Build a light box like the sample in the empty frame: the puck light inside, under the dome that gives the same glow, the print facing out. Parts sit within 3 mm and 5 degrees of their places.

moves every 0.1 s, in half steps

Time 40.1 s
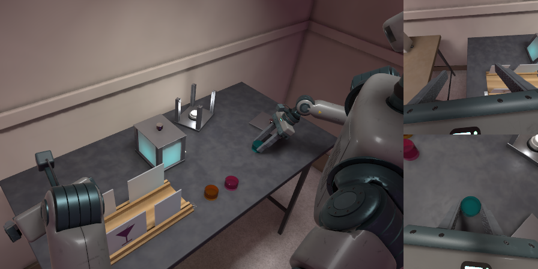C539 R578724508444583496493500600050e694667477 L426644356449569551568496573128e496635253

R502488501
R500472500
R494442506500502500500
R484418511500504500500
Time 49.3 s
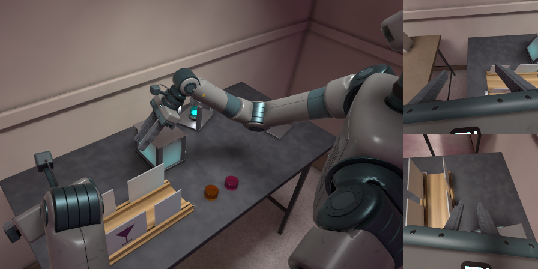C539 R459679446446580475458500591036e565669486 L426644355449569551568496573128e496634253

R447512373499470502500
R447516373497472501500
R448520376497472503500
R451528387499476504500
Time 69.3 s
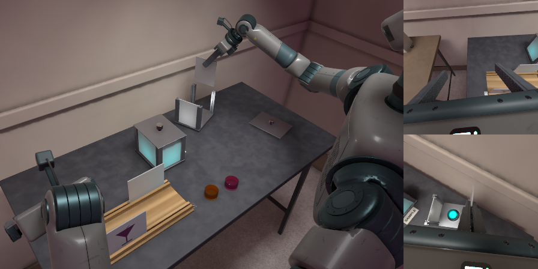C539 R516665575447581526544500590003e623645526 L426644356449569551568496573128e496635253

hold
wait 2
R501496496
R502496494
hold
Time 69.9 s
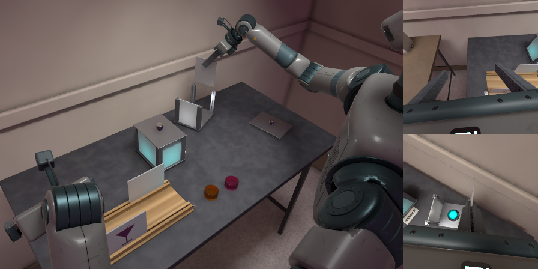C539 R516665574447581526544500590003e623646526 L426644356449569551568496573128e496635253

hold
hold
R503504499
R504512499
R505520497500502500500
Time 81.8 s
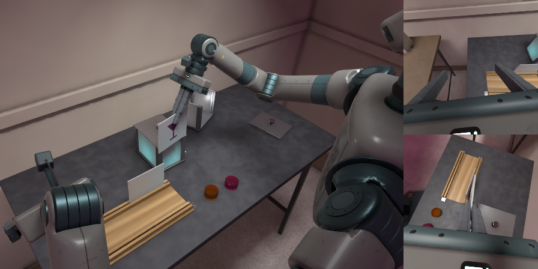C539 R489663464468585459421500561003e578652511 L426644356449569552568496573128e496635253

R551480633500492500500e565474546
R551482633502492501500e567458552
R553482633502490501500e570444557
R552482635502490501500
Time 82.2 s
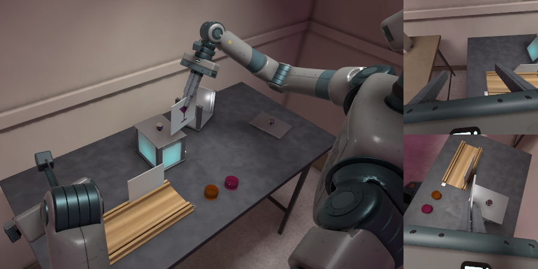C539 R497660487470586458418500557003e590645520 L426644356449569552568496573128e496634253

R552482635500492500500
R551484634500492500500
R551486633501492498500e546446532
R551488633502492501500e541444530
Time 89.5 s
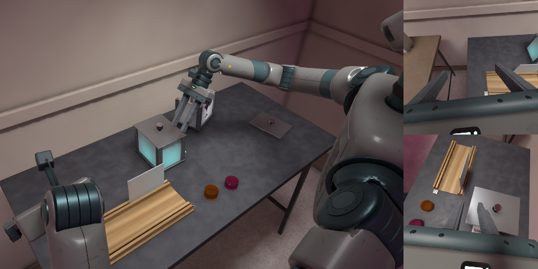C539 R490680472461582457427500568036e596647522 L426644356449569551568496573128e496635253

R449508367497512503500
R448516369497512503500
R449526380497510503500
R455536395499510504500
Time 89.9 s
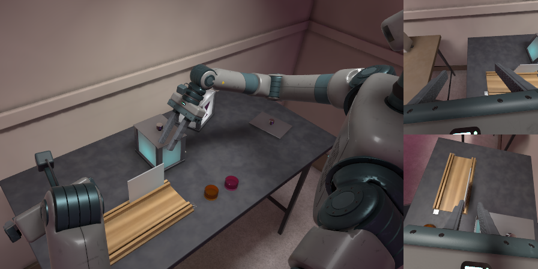C539 R481683450457580459432500573036e583654513 L426644356449569551568496573128e496634253

R465538426
R480534453499504502500
R490522480
hold
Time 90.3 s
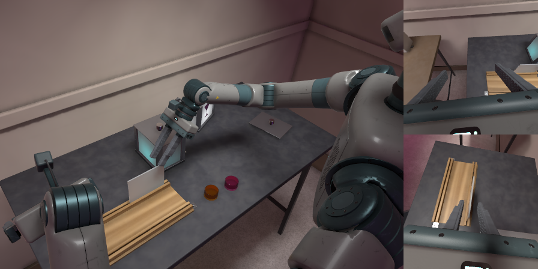C539 R476689440455580460434500575036e578659506 L426644355449569551568496573128e496634253

hold
hold
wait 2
R504498501
R505498504
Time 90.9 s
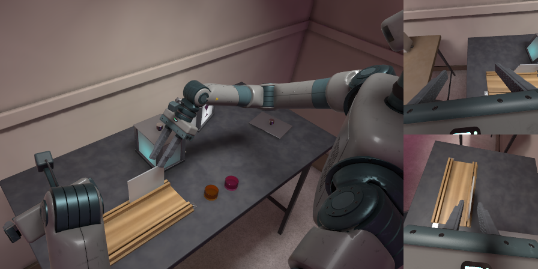C539 R475690440455580460434500575036e578659506 L426644355449569551568496573128e496634253

hold
hold
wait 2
R499506497
R492516491
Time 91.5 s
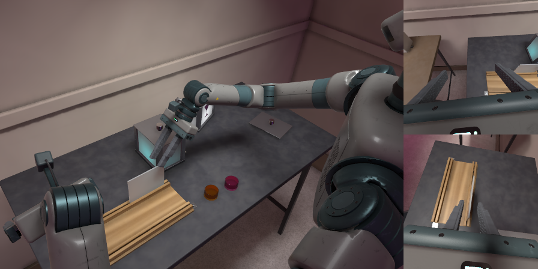C539 R476690440455580460434500575036e578659506 L426644355449569551568496573128e496634253

R483534482
R475548475
R471552472
R472550476
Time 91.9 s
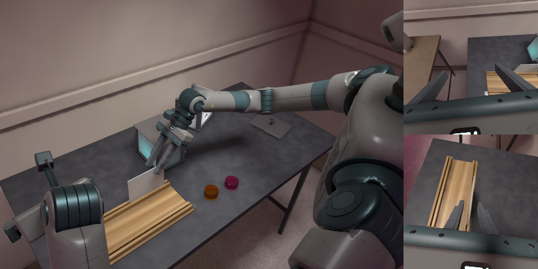C539 R472697436455580460434500575036e575662502 L426644355449569551568496573128e496634253

R481538481
R487524487
hold
R499504497
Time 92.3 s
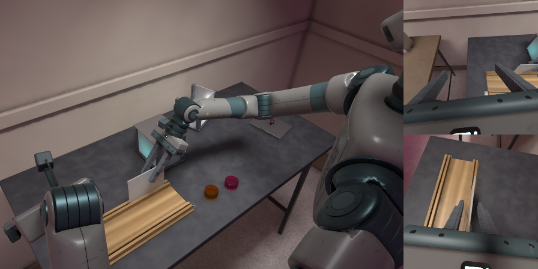C539 R468702434455580460434500575036e573665499 L426644355449569551568496573128e496634253

R502500501
hold
R504498501500500500464
hold
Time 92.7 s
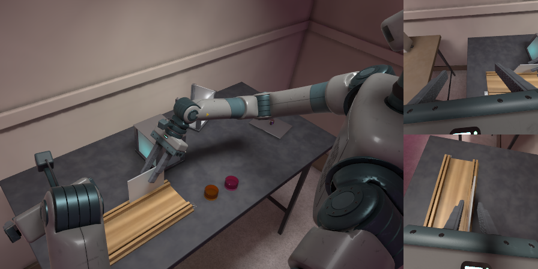C539 R468703434455580460434500575031e573665499 L426644356449569551568496573128e496634253

hold
R502498501
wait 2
R502484501
R502468501
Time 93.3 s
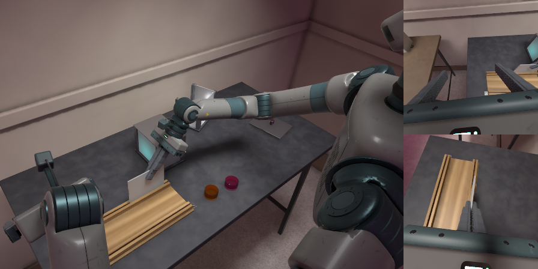C539 R468702434455580460434500575003e573665499 L426644356449569551568496573128e496635253

R503440503
R503418505500502500500
R504390514500508500500
R505374525500514500500
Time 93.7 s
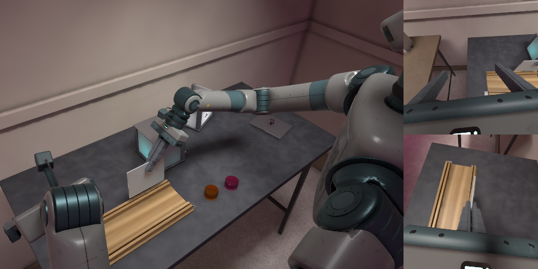C539 R468691434454580461435500576003e571660501 L426644356449569552568496573128e496634253

R507368542500524500500
R510372558500534500500
R512388573500542500500
R512406580500548500500
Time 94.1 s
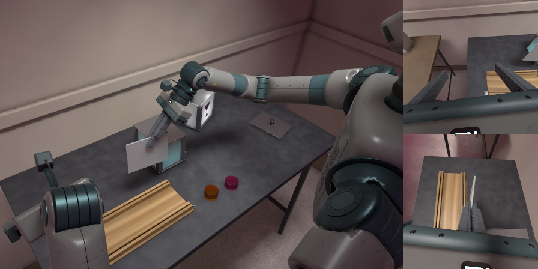C539 R469670443448580470449500586003e569650506 L426644355449569552568496573128e496634253

R512426584500550500500
R512440586499550502500
R514452587500550500500
R514458585500550500500
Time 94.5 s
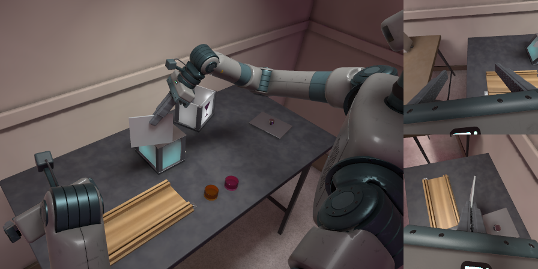C539 R471659457442580486476500597003e571645511 L426644356449569552568496573128e496634253

R516466585500550500500
R516472585500550500500
R518476586499550502500
R518478586500550500500
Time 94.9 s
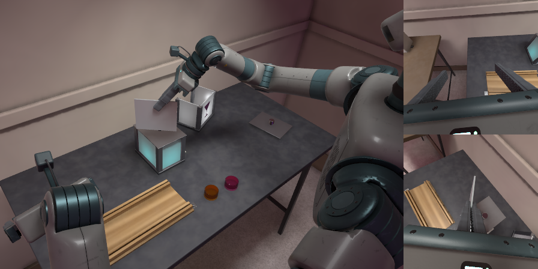C539 R473654471440580503505500600003e573642513 L426644356449569552568496573128e496634253

R518482586502550501500
R518486586502550501500e504480512
R518488586502550501500e511460525
R520490587500550500500e513442532
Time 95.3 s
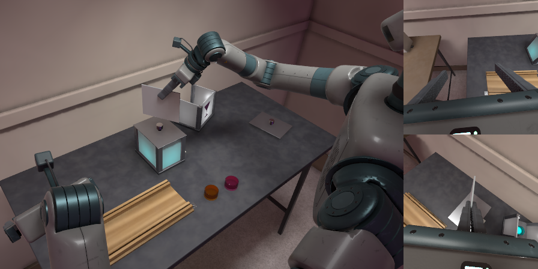C539 R476652485443580520533500594003e574639516 L426644356449569551568496573128e496634253

R521492585500550500500e512432533
R523494585500550500500e510442527
R523496585500550500500e508444521
R523496583500550500500e505442518
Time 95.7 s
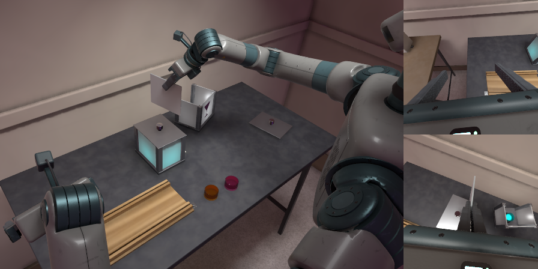C539 R479651500452580535559500581003e576629521 L426644356449569551568496573128e496635253

R523496583500550500500e505436518
R524496581500550500500e501436515
R526498582500550500500e500436513
R526498582500550500500e496448507
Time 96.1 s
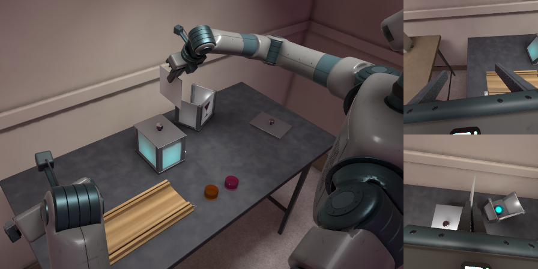C539 R482651514464580548580500560003e577618524 L426644356449569551568496573128e496634253

R526500582502550501500e494452504
R524500580500550500500e491456501
R524500580502550501500e486458498
R524500580500550500500e483464494
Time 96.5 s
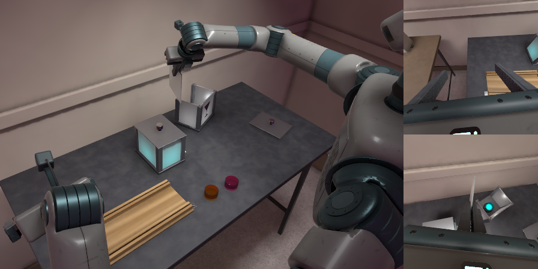C539 R486651527480580556594500534003e576610525 L426644356449569551568496573128e496635253

R525502578502550501500e485458495
R526504576500550500500e482468492
R525504578502550501500e478484489
R526506576500550500500e477494486
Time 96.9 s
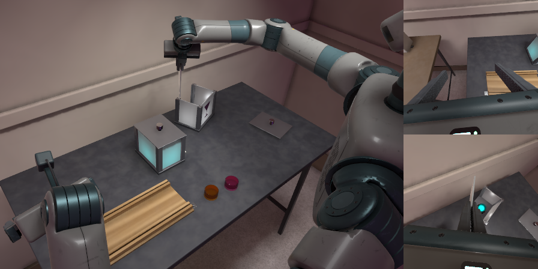C539 R490652542499580560600500502003e573604523 L426644356449569551568496573128e496634253

R526512576502550501500e471488484 Le497502503
R526514574502548501500e468484483
R526518574502548501500
R525522571502548501500
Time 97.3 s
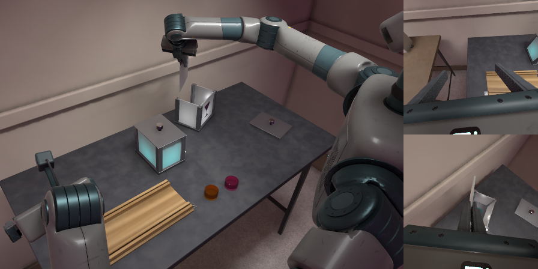C539 R494655553514580558597499477003e569603521 L426644356449569551568496573128e496635253

R522534562500542500500
R519544551502534501500
R513544532502520501500
R508536515502510501500
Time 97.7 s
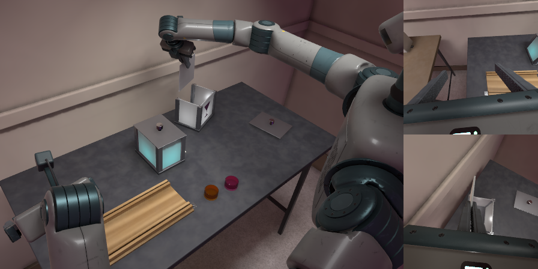C539 R496662563527580554590499456003e564606518 L426644356449569551568496573128e496635253

R503520503
hold
R503502499
hold
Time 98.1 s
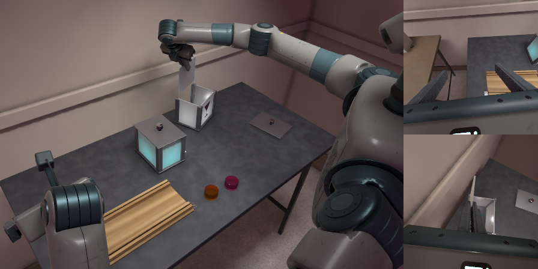C539 R496665563527580554589500455003e563607517 L426644356449569551568496573128e496635253

hold
hold
R504506499499500502500
R505512497
R505520497
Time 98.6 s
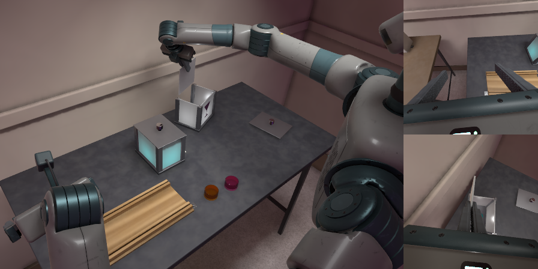C539 R497666563527580554589500455003e564608517 L426644356449569551568496573128e496635253

R503522497
R503522497
R503522499
R503528499
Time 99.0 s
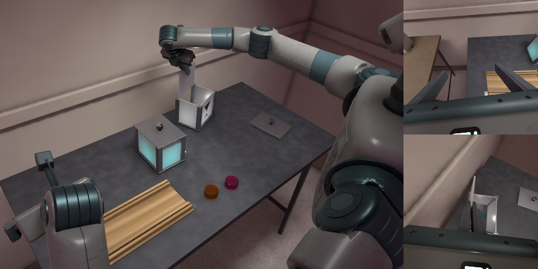C539 R497670563527580554589500455003e564610517 L426644356449569551568496573128e496635253

R504536499
R503554499
R503566499
R503576499
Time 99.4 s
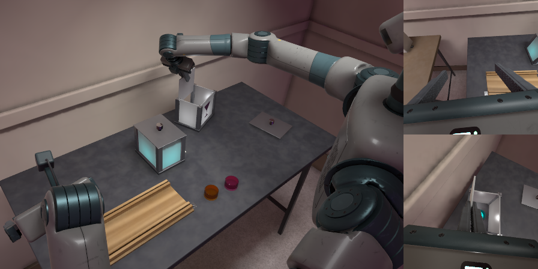C539 R497680563527580554589500455003e563614516 L426644356449569551568496573128e496635253

R504580499
R504580499
R503578499
R503570499
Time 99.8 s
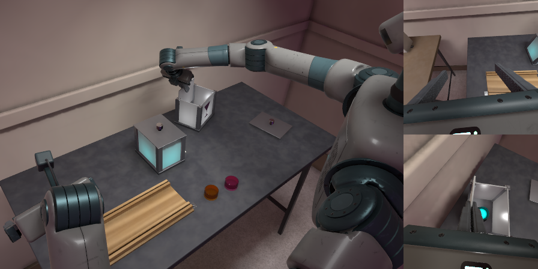C539 R497693563527580554589500455003e562621514 L426644356449569551568496573128e496635253

R503558499500500500500
R503542499
R503528499
hold
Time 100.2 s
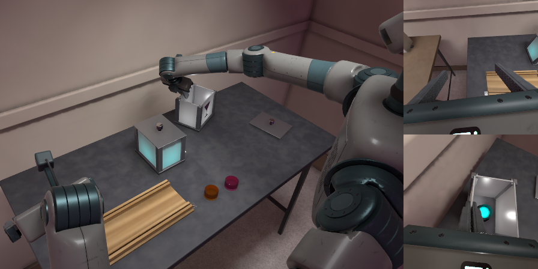C539 R497701563527580554589500455003e561626512 L426644356449569551568496573128e496635253

R504506499
hold
hold
R504500499500500500523
hold
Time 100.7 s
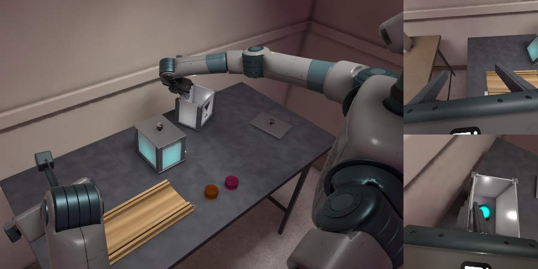C539 R497701563527580554589500455025e560626512 L426644356449569551568496573128e496635253

hold
hold
hold
hold
hold
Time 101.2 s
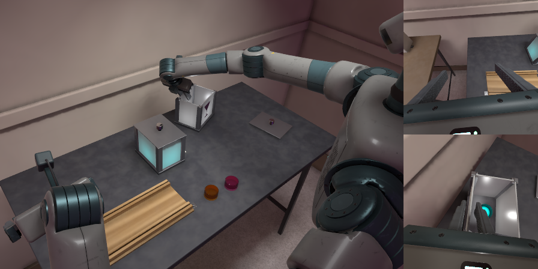C539 R497701563527580554589500455026e560626512 L426644356449569551568496573128e496635253

R499484496
R499468491
R499440483
R509420473499502502500
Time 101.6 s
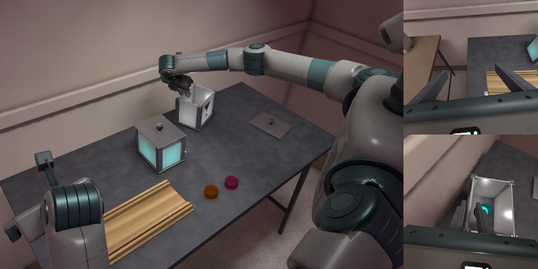C539 R496696561527580554589500455026e561624513 L426644356449569551568496573128e496635253

R538412466499508502500
R575418464498514499500
R612444467498518499500
R633468472498520499500e599478558
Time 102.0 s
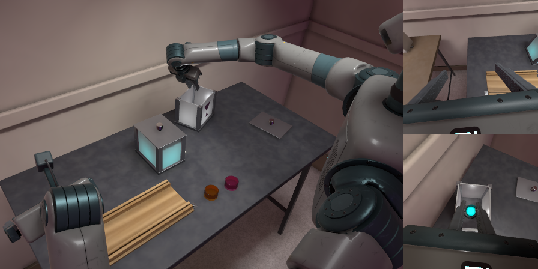C539 R508683555530580552586501449026e571618521 L426644356449569552568496573128e496635253

R646494478498522499500e604470555
R649512482498524499500e602468548
R650524484496524499500e598480541
R648532485496524499529
